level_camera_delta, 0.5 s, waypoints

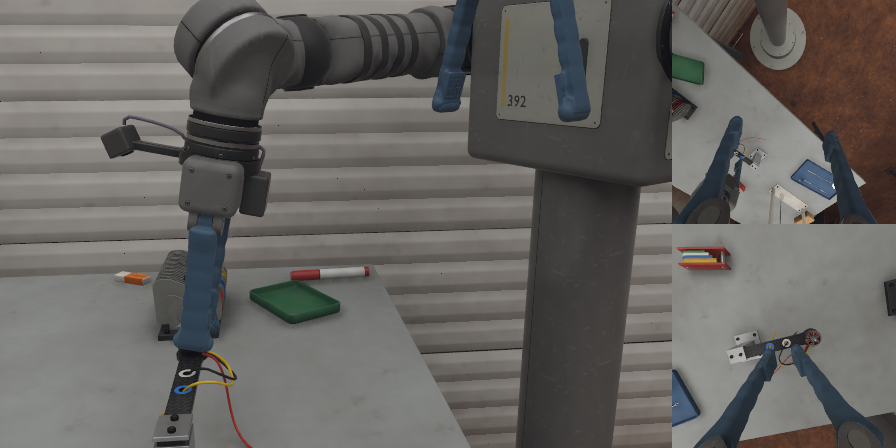R -128 238 562, -18 98 -1, -2 0 100, 24. L 156 40 611, 0 100 0, 65 0 -76, 124. Camera 1184, 0 24 97, 100 0 0

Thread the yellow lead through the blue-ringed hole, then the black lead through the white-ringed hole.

R536429504500500500500
